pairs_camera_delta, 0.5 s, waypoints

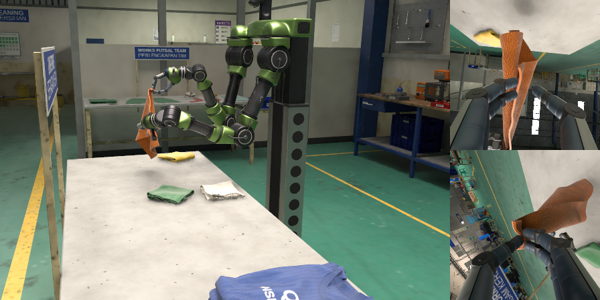R -343 -293 2107, -75 65 -10, 63 76 18, 0, tips 0 -10 145, 12 5 147, -12 5 146. L -365 -107 2037, -30 15 94, -95 6 -32, 23, tips 0 21 146, 12 -19 146, -12 -19 146. Base. Camera 1441, 1 -97 -23

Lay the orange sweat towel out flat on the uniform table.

R: position x=+0 y=+0 z=+0 grip=+1 thumb thumb_x=+0 thumb_y=+26 thumb_z=-15 index index_x=+0 index_y=-22 index_z=-12 middle middle_x=+0 middle_y=-21 middle_z=-12 | L: position x=-15 y=+8 z=+47 rotation rx=-0.1 ry=+0.1 rz=+0.0 grip=+1 thumb thumb_x=+0 thumb_y=+0 thumb_z=-1 index index_x=+0 index_y=+0 index_z=+0 middle middle_x=+0 middle_y=+0 middle_z=+0 | base forward=+0 left=+0 turn_left=+0.0
